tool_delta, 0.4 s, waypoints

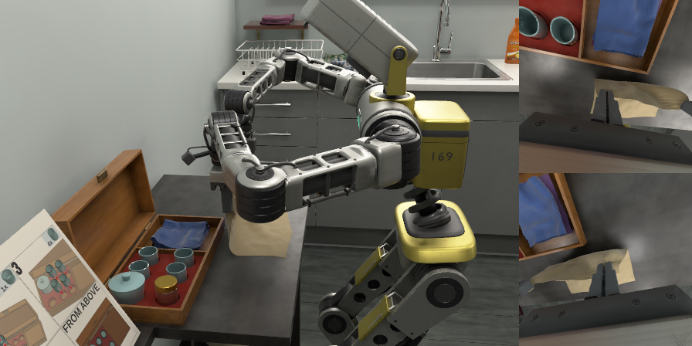R -68 550 1292, -3 100 -8, 17 8 98, 3. L -90 548 1122, -1 100 8, 17 -8 98, 1. Base. Camera 1452, -1 38 92, 100 3 0

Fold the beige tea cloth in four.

R473509502498502495503 L468508502502505497499 B500500500
